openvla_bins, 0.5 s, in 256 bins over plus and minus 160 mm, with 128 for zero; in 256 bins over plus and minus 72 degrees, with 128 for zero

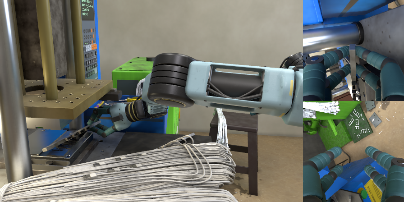R 373 17 1067, -49 59 64, 54 78 -31, 38, tips 19 -27 132, 19 27 131, -19 27 131, -19 -27 131. L -185 76 933, -89 28 37, 33 94 6, 2, tips 19 7 128, 19 -11 129, -19 -10 130, -19 9 129. Camera 376, 0 -96 -27

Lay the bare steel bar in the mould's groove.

128 128 128 128 128 128 87 128 128 128 128 128 128 128 128 128 128 128 128 128 129 128 129 128 128 24 128 145 135 128 97 148 128 98 148 128 158 147
